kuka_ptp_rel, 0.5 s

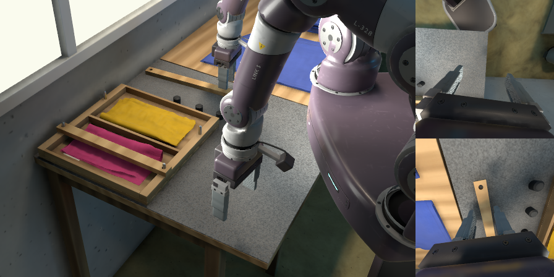R joints 67 54 27 72 0 27 -37, 236 -602 48, 0 0 -100, 51 86 0, 41. L joints -42 21 37 106 0 15 0, 296 -29 143, 0 0 -100, 68 74 0, 94. Torso joints 772. Base. Camera 435 644 849, -9 -77 -63, -99 10 2

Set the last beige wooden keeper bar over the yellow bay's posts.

R: PTP_REL {A1 -0.36, A2 5.11, A3 -0.13, A4 -3.60, A5 -0.77, A6 -1.52, A7 1.06}
L: PTP_REL {A1 0.03, A2 -0.04, A3 0.03, A4 0.05, A5 0.03, A6 -0.06, A7 -0.06}
